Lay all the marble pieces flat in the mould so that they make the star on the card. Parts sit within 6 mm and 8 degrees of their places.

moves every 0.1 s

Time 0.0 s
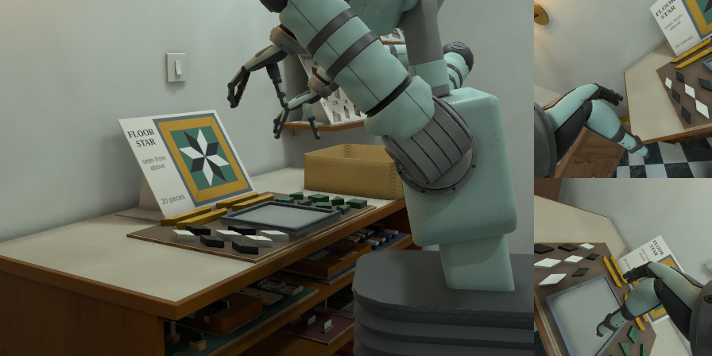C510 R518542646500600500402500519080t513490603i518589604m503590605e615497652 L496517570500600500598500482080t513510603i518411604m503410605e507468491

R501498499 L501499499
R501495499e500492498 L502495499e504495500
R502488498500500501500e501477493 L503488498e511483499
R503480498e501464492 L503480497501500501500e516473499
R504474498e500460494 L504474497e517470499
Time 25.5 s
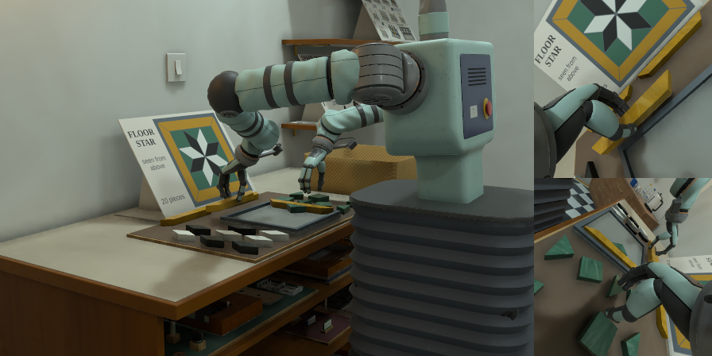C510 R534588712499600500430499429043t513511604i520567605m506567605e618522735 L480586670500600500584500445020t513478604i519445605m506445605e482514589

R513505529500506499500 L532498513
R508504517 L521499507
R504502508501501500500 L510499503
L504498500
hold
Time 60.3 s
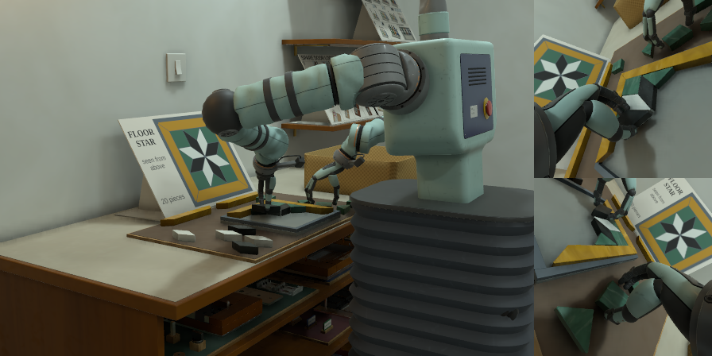C510 R539594694499600500401499514049t512509605i520570605m505570605e620530733 L499589663500600500520500402026t511480604i520441605m505441605e480522574

R500502499 L500501502t502490498m500505499
R500500499
hold
L501499500
hold
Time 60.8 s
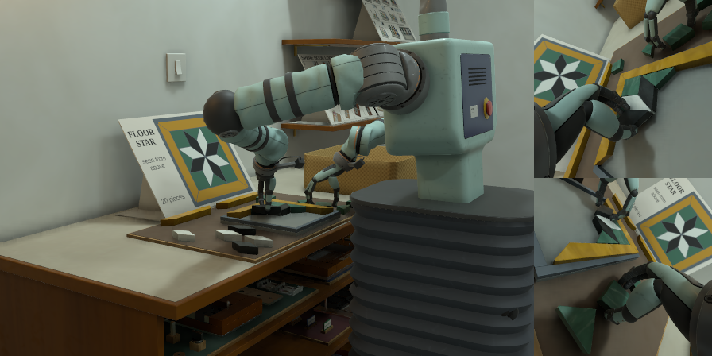C510 R539595694499600500401499514049t512509605i520570605m505571605e620531733 L499590664500600500520500402026t512480604i520442605m505441605e480523575

hold
Rt500503500i500497500m500497500 Lt500492498i500503499m500503499
Rt500505500i500495500m500495500 Lt500497500i500501500m500501500
Ri500495500m500495500 Lt500501500i500499500m500499500
Rt500499500i500495500m500495500 Lt500501500m500498500
Rt500499500i500499500m500499500 Lt500501500i500498500m500498500
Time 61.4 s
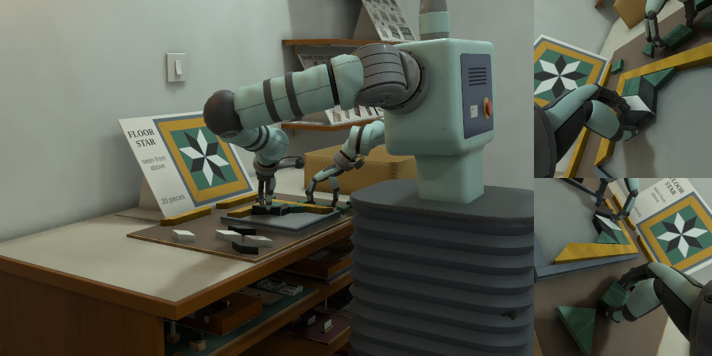C510 R539595694499600500401499514042t513511605i520566605m505566605e620531733 L499590664500600500520500402029t512483605i520441605m505440605e480523575

Rt500505500i500499500m500499500 Lt500502500i500497500m500497500
Rt501511499i500498500m500498499 Lt500505500i500493500m500494500
Rt501513498i499496499m500495498 Li500492500m500493500
Rt501511498 Li500493501m501494501
Rt501511498i499493499m500493499 Lm501496501
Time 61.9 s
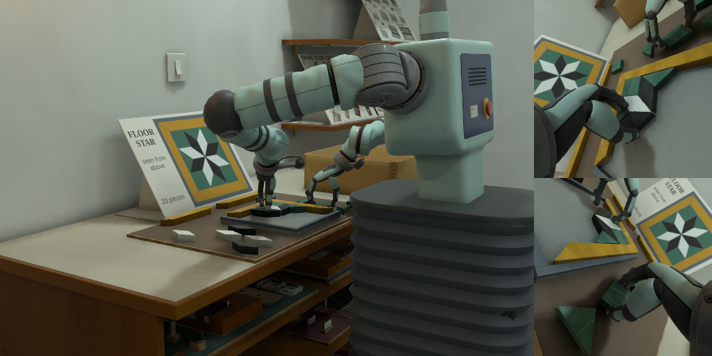C510 R539595694499600500401499514040t513513604i520566605m505566605e620531733 L499590664500600500520500402041t512487604i520433605m505434605e480523575

L500498498i499497500
R500495499t500511499 L497496496
R500490499 L494494493500502500500i500501500m500499500
R501484499 L488492487500504500500i500503500m500501500
R500480498500499500500 L480491479500506500500m500502500
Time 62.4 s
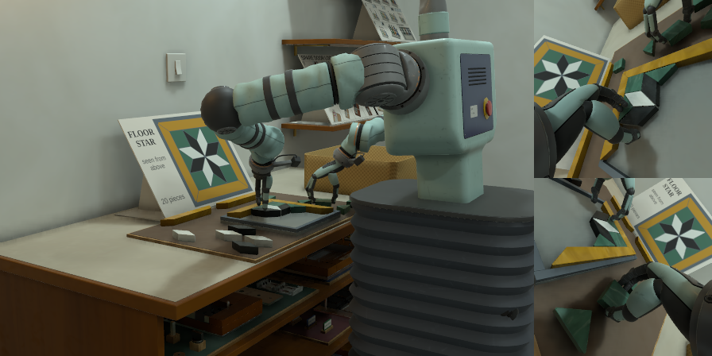C510 R539592694499600500401499514040t513512605i520565605m505565605e620529734 L496588661500600500517500402043t512488604i520432605m506432606e479520571

R495480494500496500500 L473494471500508500500i500502500
R489483490500492500500 L467498466500510499500
R480490483500487500500 L461499461499513499500
R471496477500481500500 L457499458499513500500
R463498471500475499500 L455498457500513500500
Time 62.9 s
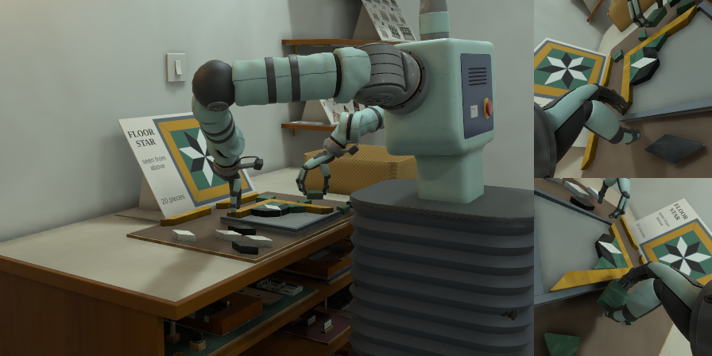C510 R530585687500600500400500494040t513512605i520565605m505565605e611526734 L477587642500600500497500400041t512488604i520434605m506433606e477507555

R457498466500471500500e446495492 L456498457500513500500
R453498463500468500500e440491486 L460499459500513500500
R451497461500466500500e438491479 L464500463500512500500
R453497463499468500500 L471502471500510500500
R457498467499471500500 L479505478500507500500
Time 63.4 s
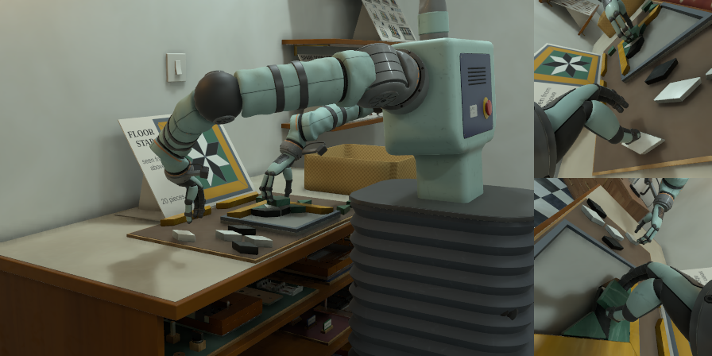C510 R504586668501600500421501439040t512512605i520565605m505565605e579523725 L455587622500600500474500403041t512488604i520434605m506433606e480513542

R464498472500475501500 L487505486500504500500
R473498478500480501500 L493503492499503500500
R483499485499487501500 L498501497
R491499492499493501500
R497499497
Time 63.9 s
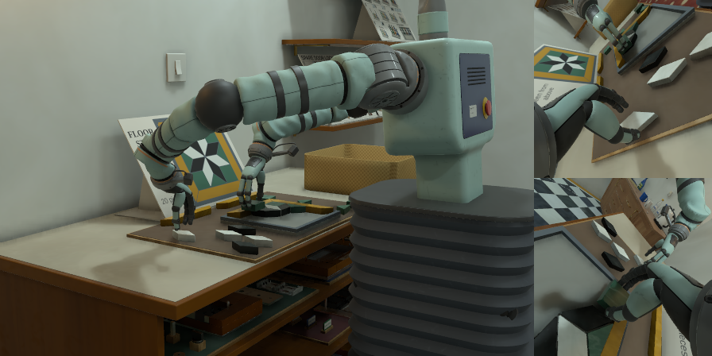C510 R490586657501600500445500416040t512512605i520565605m505565605e563525711 L451590617501600500470500405041t512488604i520434605m506433606e480516542

L502498500
hold
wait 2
R502498500
Lt501498500i500502500m500503500
R502500500500499501500 L502501501500500501500t501496500m500503499
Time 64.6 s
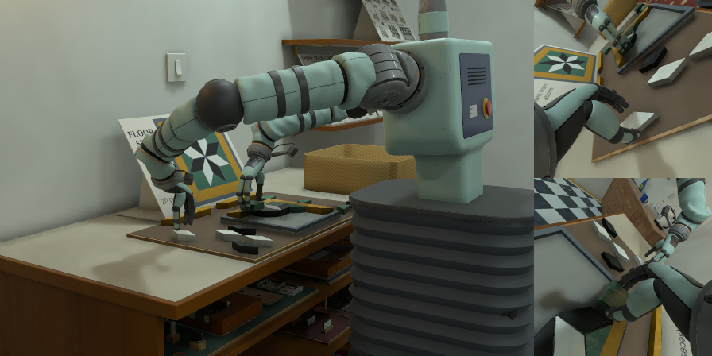C510 R490586657500600500445500416040t512512605i520565605m505565605e563526711 L451590617500600500470500405039t513487604i520435605m506435606e480516542

R502502499 L503504501t500498500m500502500
R502504499 L503506501
R502505500 L502507501
R502504503 L501506501
R502503505 L501504500
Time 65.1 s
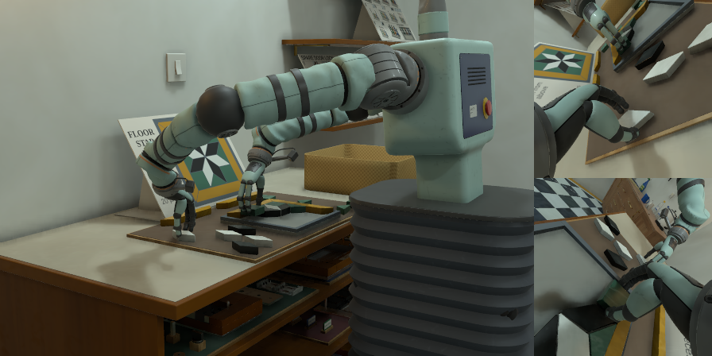C510 R490589657500600500446500416040t512512605i520565605m505565605e564528711 L451594618500600500470500405036t513485604i520436605m506436606e481519543

R502501504 L502502500
R502499503 L502500500
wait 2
R502498500
Ri500495499
hold
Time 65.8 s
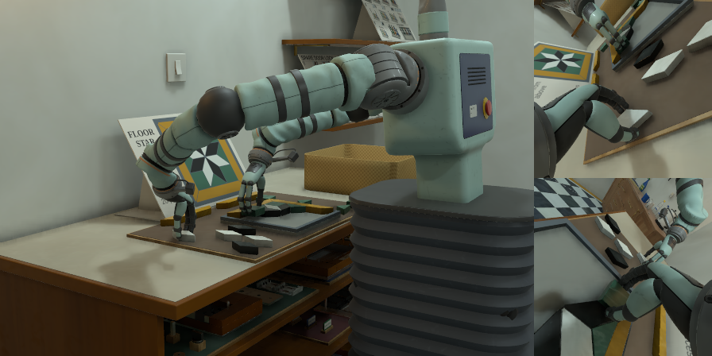C510 R491590658500600500446500416040t512512605i520565605m505565605e564528711 L451595617500600500470500405036t513485604i520436605m506436606e481520543

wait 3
R502498501
hold
R502498501
hold
R502498500
Rt500509499i500496500m500496499 Lt500498500i500503500m500504500
Rt500503500i500499500m500498500 Lt500496500i500505500m500506500
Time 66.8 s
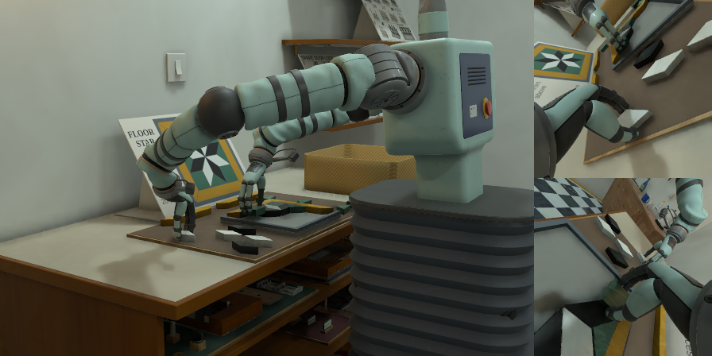C510 R491590659500600500446500416040t512512605i520565605m505565605e565528711 L451595617500600500470500405035t513485604i520437605m506437606e481519543

Rt500499500i500501500m500501500 Lt500496500i500505500m500506500
Rt500499500i500501500m500501500 Lt500496500i500505500m500506500
Rt500498500i500502500m500502500 Lt500501500i500505500m500501500
Rt500498500i500502500m500502500 Lt500499500i500501500m500502499
Rt500495500i500506500m500506500 Lt500494499i500501499m500503498
